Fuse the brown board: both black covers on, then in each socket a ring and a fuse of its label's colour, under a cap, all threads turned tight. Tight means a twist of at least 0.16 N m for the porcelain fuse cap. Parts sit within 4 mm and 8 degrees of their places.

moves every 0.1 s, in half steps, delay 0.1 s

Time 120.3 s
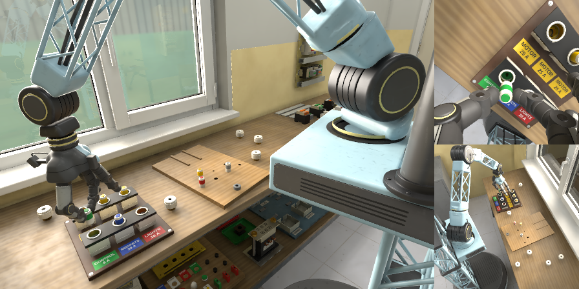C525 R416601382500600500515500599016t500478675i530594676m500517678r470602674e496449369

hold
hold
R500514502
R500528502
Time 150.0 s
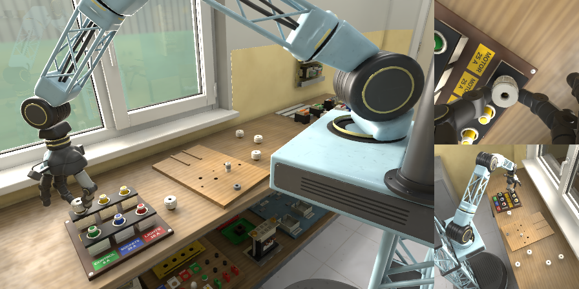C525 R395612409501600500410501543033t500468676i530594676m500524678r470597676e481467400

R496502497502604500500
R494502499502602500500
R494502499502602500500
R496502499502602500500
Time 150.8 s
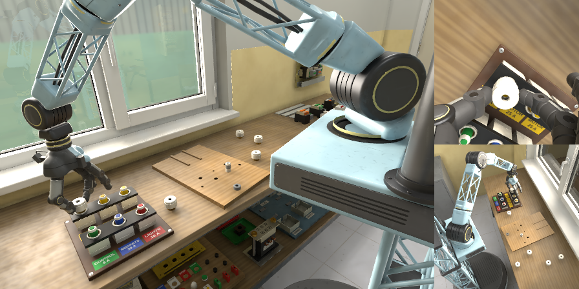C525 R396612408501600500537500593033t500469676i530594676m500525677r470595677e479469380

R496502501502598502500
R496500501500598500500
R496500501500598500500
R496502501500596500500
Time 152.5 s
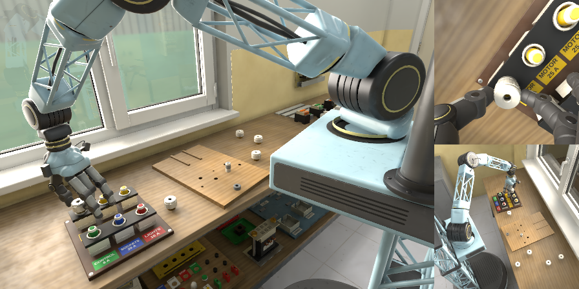C525 R395612407500600500596500472035t500471676i530594676m500529678r470595677e478477361

R500500498500496500500
R500500500500474500500t500496500m500504500
R502500500500446500500t500495500m500504500
R502498502500424500500m500503500
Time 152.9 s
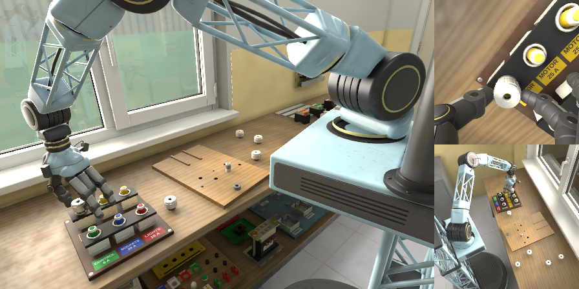C525 R395612407500600500598500480038t500469676i530594676m500530678r470595677e478476362

R502498502500412500500t500497500i500514493r500513493
R500500502500406502500t500498500i500520489r500517491
R502500502498404500500i500522487r500517490
R502498502498404500500i500516489r500515489
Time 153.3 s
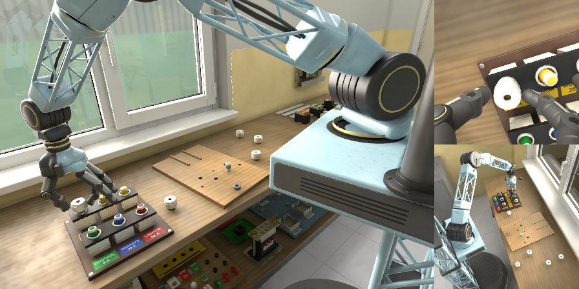C525 R395612407500600500591500541045t500465676i530605671m500533678r470605672e479472370

R500498502500402500500i500512491m500501500r500512491
R500498502500402500500i500507494r500511491
R500500502498402500500i500504496
R500500502498400500500i500502498
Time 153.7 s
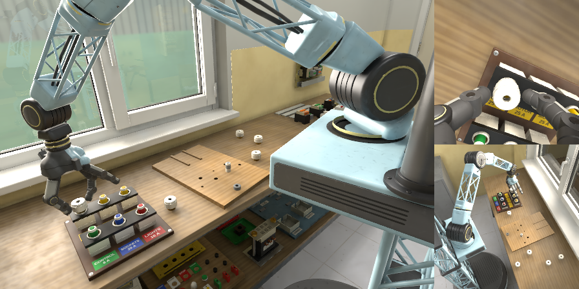C525 R395612407500600501541499591046t500464676i530622659m500534678r470622660e479469379

R498498502498400502500r500504496
R498498500500400502500r500503497
R500498502500402500500
R500500500498402500500
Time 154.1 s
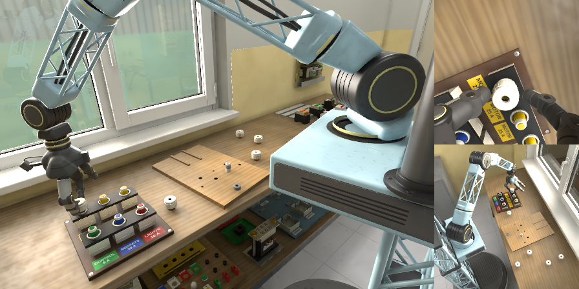C525 R395612408500600500467500595047t500464676i530624657m500534678r470621661e480467390

R498500500498400500500r500503497
R500500500498400500500
R500500500500402500500r500503497
R500500500500402502500r500503497
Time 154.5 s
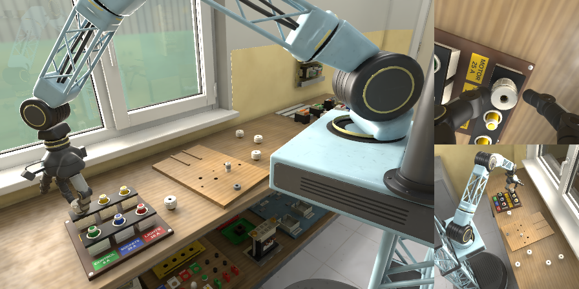C525 R395612408500600500412500547047t500464676i530624657m500534678r470619662e481467400

R500498498498400500500r500506494
R500498500498400500500
R498500500500402500500
R500500500500402502500
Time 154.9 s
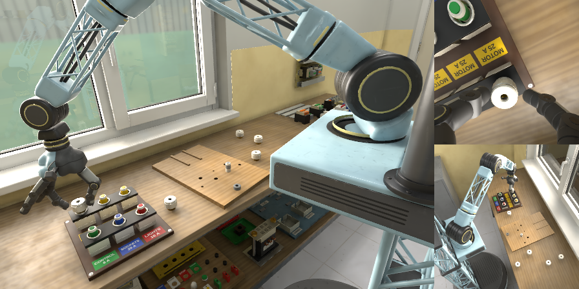C525 R394612408500600500403500475047t500464676i530624657m500534678r470618663e482468410

R500498498498400500500
R502498500498400500500
R502500500500400500500
R502500498500402502500
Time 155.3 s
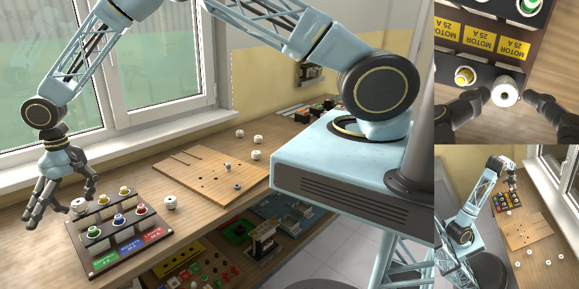C525 R394612408500600500454500411047t500464676i530624657m500534678r470619662e483470422

R502500498498404502500
R502500500498406500500
R500500500500406500500
R500498500500406500500
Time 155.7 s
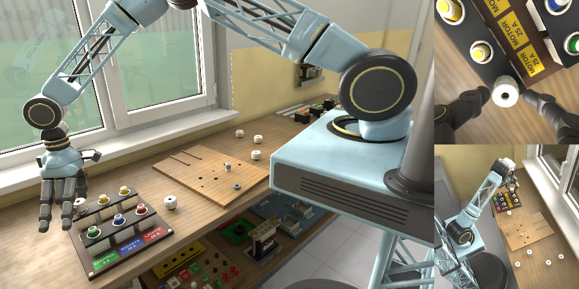C525 R395612407500600500515500401047t500464676i530624657m500534678r470619662e484473429

R502498502500406502500
R502500502498408502500
R502500500500408500500
R500500500500410500500
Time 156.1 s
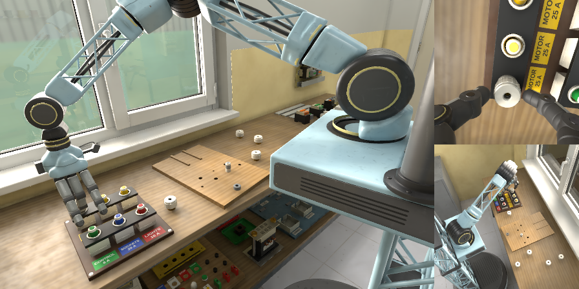C525 R395612408500600500575500434047t500464676i530624657m500534678r470619662e486477437

R500500500500414500500e506536545
R500500502500428502500e508540549
R500500502498448502500
R500498498498474500500
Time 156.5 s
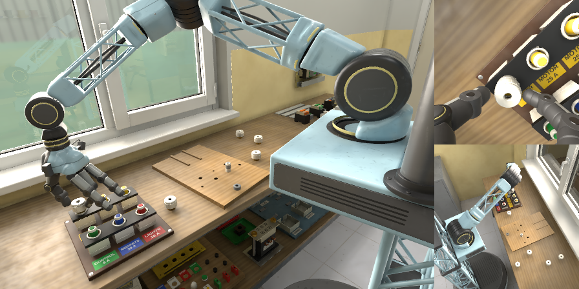C525 R395612408500600500600500496047t500464676i530624657m500534678r470619662e487485448

R500500500500492500500
R500500500
hold
Rt500502500m500498500
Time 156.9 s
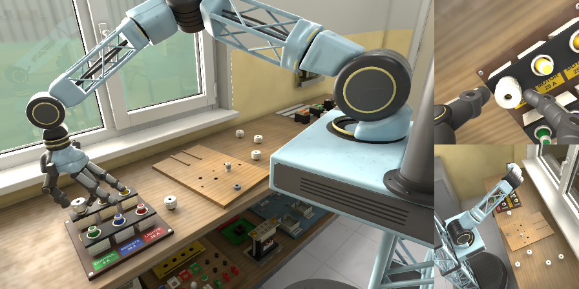C525 R395612408500600500600500503047t500464676i530624657m500534678r470619662e487486448

R502500500500502500500t500505500m500495500
R502500500500504500500
Rt500505500m500495500
Rt500504500m500501500
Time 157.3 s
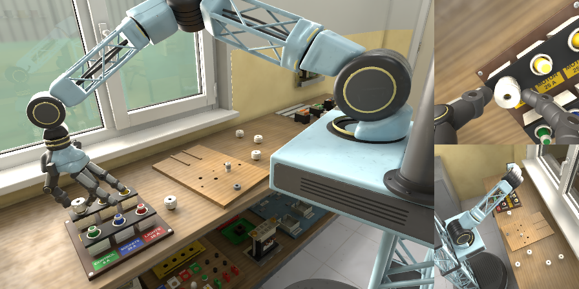C525 R395612408500600500600500501040t500468676i530624657m500531678r470619662e487485448

Rt500504500
R500500500500508500500t500501500m500498499
R500500498500532500500t500505498i500497503m500489497r500504496
R500500498500558498500t500510497i500493506m500480495r500500499
R500500500500578498500t500514495m500477493r500496503e492464453
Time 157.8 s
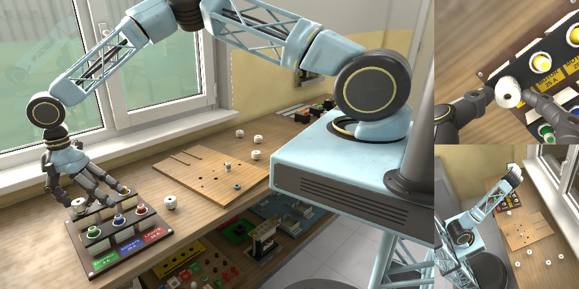C525 R395612408500600500600500491037t500470676i530624657m500531678r470619662e487484447

R500500502500588500500t500513496i500492506m500480494r500495504
R500498500502592500500t500514496i500492506m500480494r500496503
R500500500500592498500i500492506r500497502
R498500498500592498500i500492505
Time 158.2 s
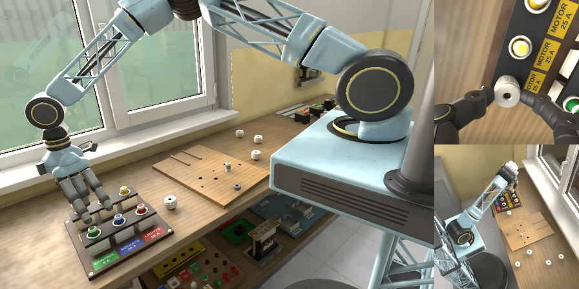C525 R395612408500600500576500435033t500472675i530615665m500527677r470611668e486477438

R500500498500594500500i500492505r500499501
R500500498502594500500i500492505
R498500498500594498500i500492505
R498500498500596498500
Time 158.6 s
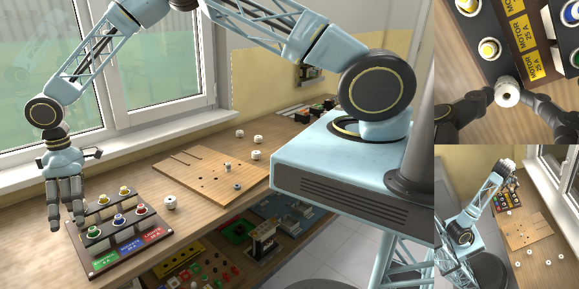C525 R395612408500600500516500401032t500471675i530606671m500527677r470607671e485473429

R498500498500598500500
R498500498500598500500
R498500498500600500500
R496502497500600500500
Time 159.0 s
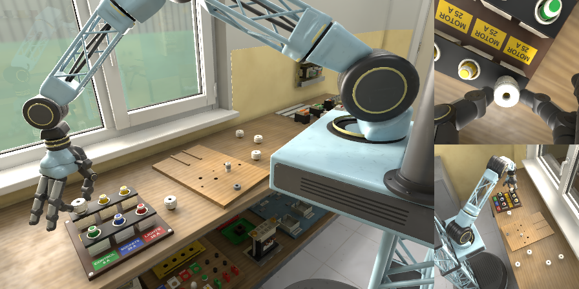C525 R395612408500600500446500416032t500471676i530600674m500526677r470608670e483469420

R496500497500600500500
R496500497500600500500
R496502497500600500500
R496502497500598500500
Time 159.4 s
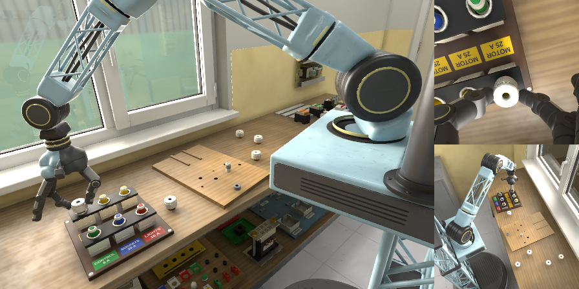C525 R395612408500600500403500475032t500470676i530600675m500526677r470608670e482467410

R496502497500598500500
R496502497502600500500
R496502497502600500500i500499500m500484494
R496502497502600500500
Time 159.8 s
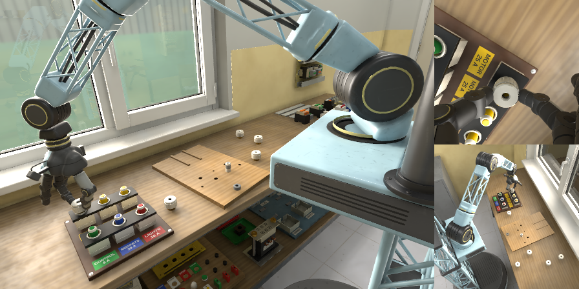C525 R395612408501600500412501547032t500470676i530600675m500526677r470608670e481467400

R496502497500600502500
R496502499500600502500t500516495i500497501
R496502499502600500500
R496502499502600500500
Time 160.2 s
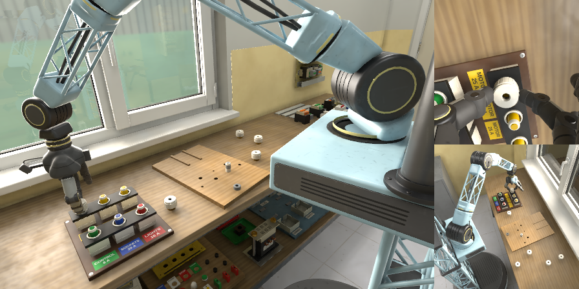C525 R396612408500600499467501594032t500470676i530598675m500526677r470608670e480467390

R496502499502598500500i500498501m500483494
R496500501500598500500
R496500501500600500500
R498502502502600500500
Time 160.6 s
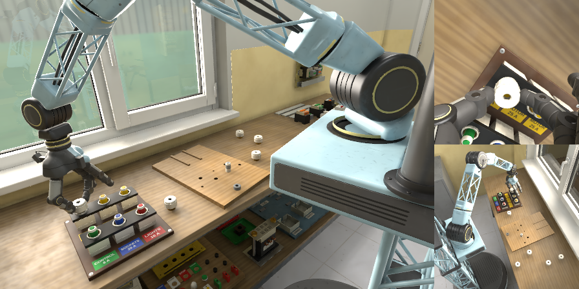C525 R395612407500600499539500592032t500472675i530595676m500527677r470608670e479469380

R500502502502598500500t500513496m500480494
R500502500500596498500
R500502500500596498500
R500502500502596500500
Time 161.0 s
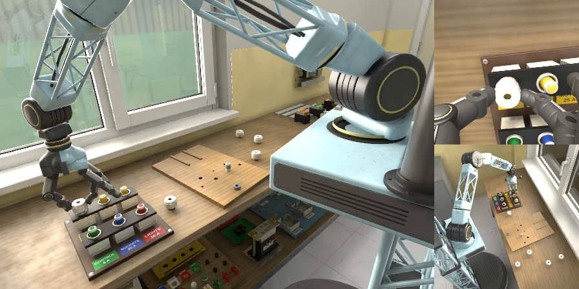C525 R395612407500600499591500542032t500473675i530595676m500528678r470608670e479472371

R500502500502588500500
R500502500500570500500
R500502500500548500500
R500502498500522500500
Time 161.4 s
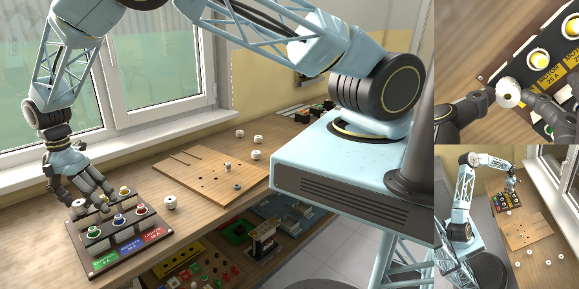C525 R395612407500600500598500480032t500474675i530595676m500529678r470608670e478476363

hold
hold
R500500500500500500500
hold
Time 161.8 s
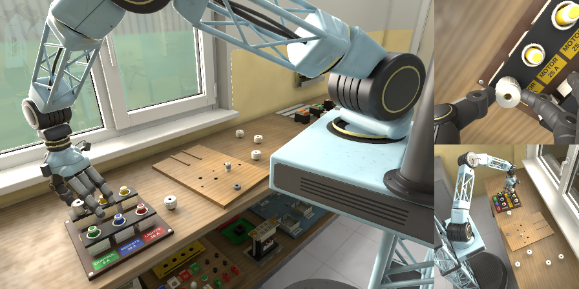C525 R395612407500600500595500469032t500474675i530595676m500529678r470608670e478477361

hold
hold
R500500498500496500500t500507498m500485496
R500502498500494500500t500502499m500496499
Rt500499500m500501500
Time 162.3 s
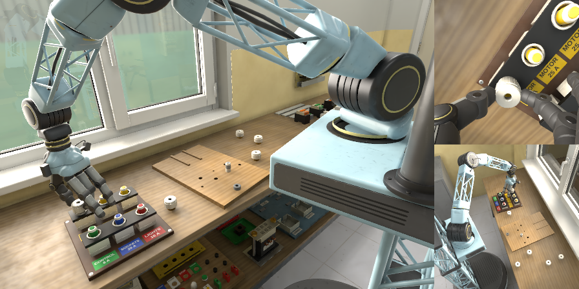C525 R395612407500600500595500470032t500473675i530595676m500529678r470608670e478477361

hold
Rt500499500
R502502498500494500500t500499500m500501500
R502500498500472500500t500496500m500503500
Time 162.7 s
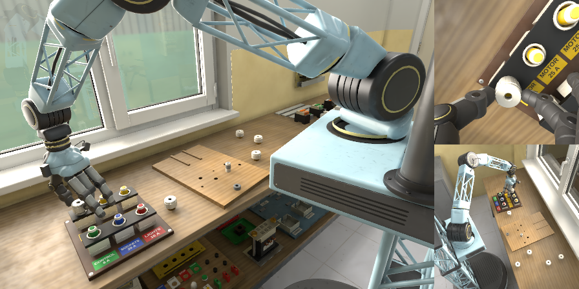C525 R395612407500600500596500471036t500472675i530595676m500531678r470608670e478477361

R502500500500448500500t500492500i500512494m500505500r500507495
R502500502500426500500t500491500i500517491m500504500r500509494
R500500502500412500500t500494501i500521487m500501500
R500500500500404500500t500498501i500518487r500506495
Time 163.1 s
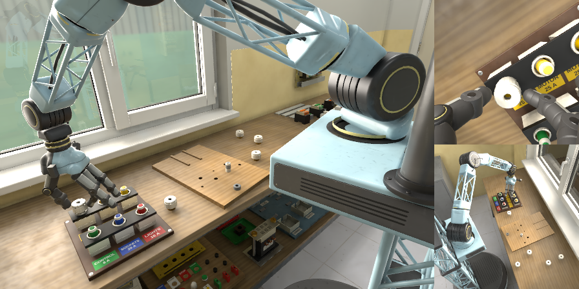C525 R395612407500600500599500514047t500465675i530607670m500535678r470614666e478474366

R500500502500402500500r500505496
R502500502498402500500i500509493r500505496
R500498502498402500500r500505496
R500498502500402500500r500505496
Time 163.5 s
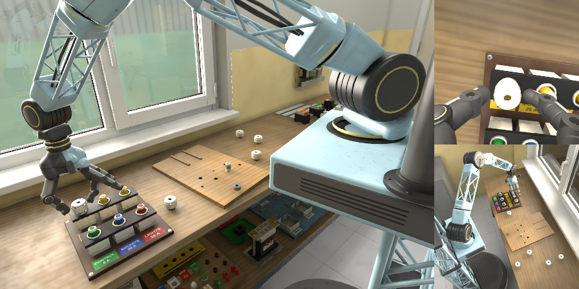C525 R395613407500600500564500577048t500464676i530623658m500535678r470619662e479470375

R500500500500402500500r500505495
R500500500500402500500
R500498500498402500500r500504496
R500498500498402500500
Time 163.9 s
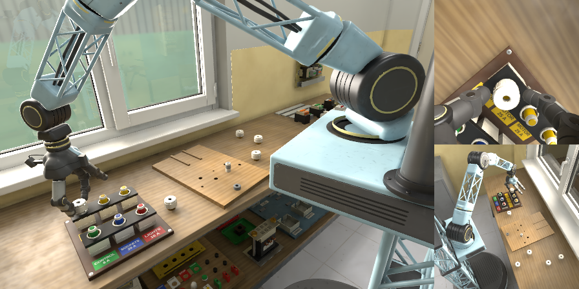C525 R395613408500600501496499600047t500464676i530624657m500535678r470620661e480468385

R498500500498400500500
R498500500498398502500
R500500500500398502500
R502500500500398500500r500505496
